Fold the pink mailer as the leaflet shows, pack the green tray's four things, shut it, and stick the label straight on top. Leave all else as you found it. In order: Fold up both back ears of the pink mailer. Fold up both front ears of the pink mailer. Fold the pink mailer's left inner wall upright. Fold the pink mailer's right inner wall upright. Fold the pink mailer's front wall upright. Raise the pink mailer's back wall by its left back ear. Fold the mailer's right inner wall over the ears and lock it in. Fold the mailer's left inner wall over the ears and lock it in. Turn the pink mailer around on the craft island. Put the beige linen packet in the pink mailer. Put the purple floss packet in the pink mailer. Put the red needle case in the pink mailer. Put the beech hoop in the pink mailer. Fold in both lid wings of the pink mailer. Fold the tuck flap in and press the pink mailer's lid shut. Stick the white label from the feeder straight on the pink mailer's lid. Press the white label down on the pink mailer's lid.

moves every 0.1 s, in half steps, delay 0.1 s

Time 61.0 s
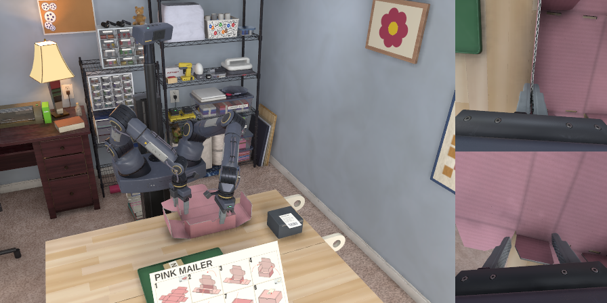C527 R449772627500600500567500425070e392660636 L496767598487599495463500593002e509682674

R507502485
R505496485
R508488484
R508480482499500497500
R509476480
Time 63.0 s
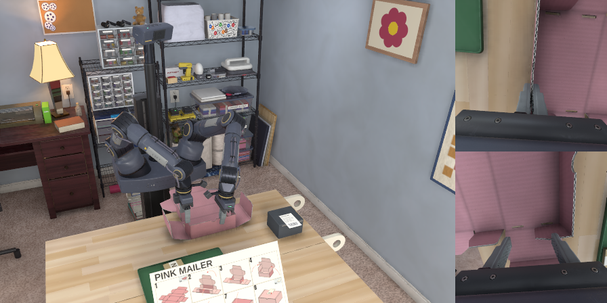C527 R457762600500600499537500407069e395667631 L496767598487599494462501592002e509682674

hold
hold
R495486509502496501500
R491464520502490501500
R485464544502480501500
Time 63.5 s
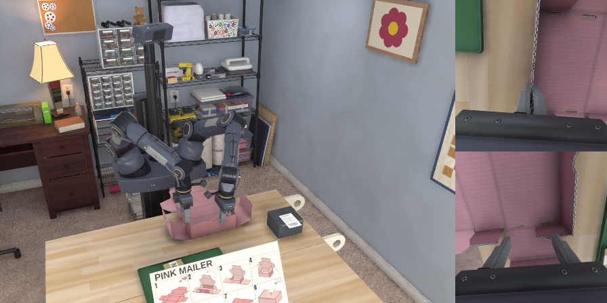C527 R456760601500600499539499408070e394666631 L496767598487599494462500592002e509682674

R479482563502474501500
R474498571500468500500e470476513
R475502568500470500500
R484502541500482500500
R494500517
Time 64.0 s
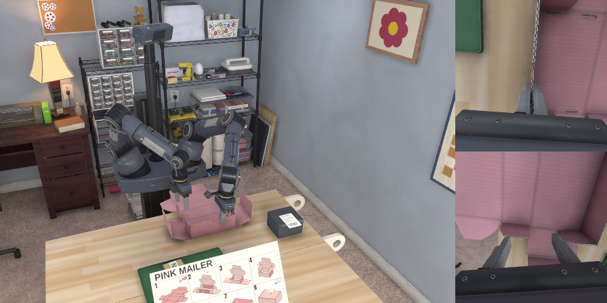C527 R451757616500600500559500420070e387659636 L496767598487599494462501592002e509682674

hold
hold
R495516509500498500500
R492532518500496500500
R490540524500496500500
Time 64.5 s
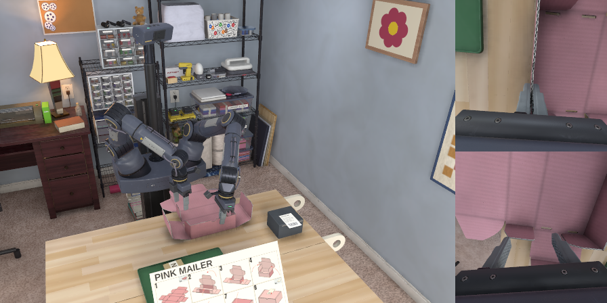C527 R451760618500600500561500421070e387658636 L496767598487599494462501592002e509682674

R490540524500496500500
R490540524
R491540520500496500500
R501526504500490500500
R511510487500486500500
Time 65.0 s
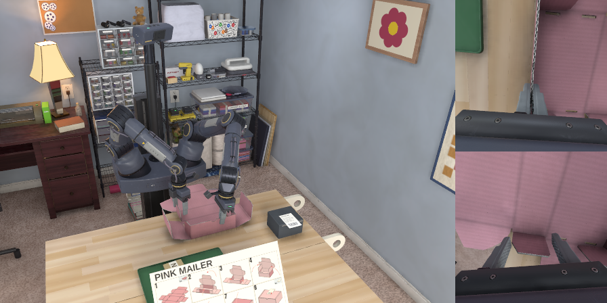C527 R449770623500600500564500423070e389660635 L496767598487599494462501592002e509682674

R513492479500490500500
R513480475
R511472472499502497500
R511470466497508497500
R512472458497518497500
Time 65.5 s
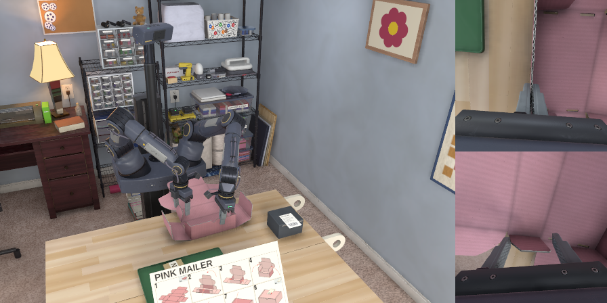C527 R451767619499600502568502426072e390662633 L496767597487599493461501592003e509682675

R512476453496524499500
R513482449496530499500
R513490448496532499500
R514496446497530497500
R513502448495526496500
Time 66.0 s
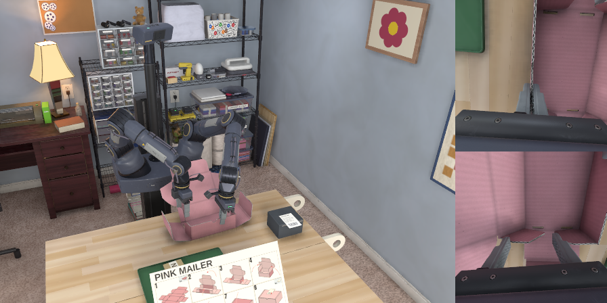C527 R454761608499600502549502413071e391663633 L496767597487599493461501592003e509682674

R515506455494516498500
R515510461
R511512474
R504512487
R501512496
